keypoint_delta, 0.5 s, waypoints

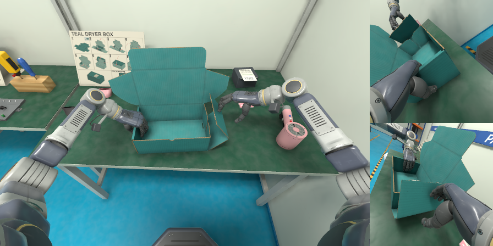R 180 493 452, -35 94 -2, -79 -28 55, 66, tips 15 6 124, 21 87 126, 4 88 125, -12 88 122, -28 90 109. L -202 600 429, 10 100 0, -100 10 0, 5, tips 14 -34 125, 21 -54 126, 4 -54 125, -12 -53 121, -27 -54 109. Base. Head 0 50. Camera 635, 0 77 64, 100 0 0

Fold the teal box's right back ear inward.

R454493500499503525487494472t500500500i501500499m500500500r500500500l500500500 L503501500502499500492500500t499486496i500506498m500502499r500502499 B500500500 E499500
